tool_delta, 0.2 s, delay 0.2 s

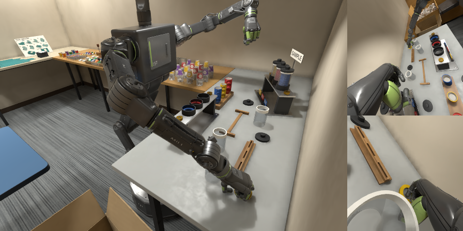R 188 578 389, 0 100 -1, 99 0 -12, 11, tips 17 28 106, 18 65 107, 6 43 74, -10 40 66, -21 39 60. L 385 208 1026, 0 100 -1, 14 1 99, 9, tips 17 -30 106, 18 -64 108, 6 -43 74, -10 -40 66, -21 -39 60. Base. Camera 573, -3 53 85, 100 6 0

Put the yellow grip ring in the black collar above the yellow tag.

R500499502500500500492t500505500i501493500m500500500r500500499l500501500 L500500500500500500501t500500500i500499500m500500499r500500500l500500500 B500500500
